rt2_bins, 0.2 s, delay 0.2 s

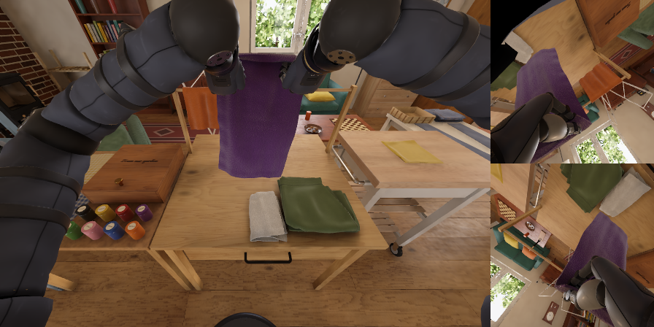R 578 -134 1365, 98 0 17, 17 0 -98, 0, tips 15 40 125, 21 51 126, 6 52 126, -12 48 122, -28 49 109. L 577 57 1364, 98 0 18, -18 0 98, 0, tips 17 -42 126, 22 -55 127, 8 -50 127, -13 -49 123, -28 -49 109. Base. Head 0 41. Camera 134 0 1438, 75 0 -66, 0 -100 0

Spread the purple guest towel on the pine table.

0 128 128 128 128 128 128 254 128 128 128 128 128 128 128 128 128 128 128 128 128 128 128 128 128 128 128 128 128 255 128 128 128 128 128 128 128 128 128 128 128 128 128 128 128 128 128 128 128 128
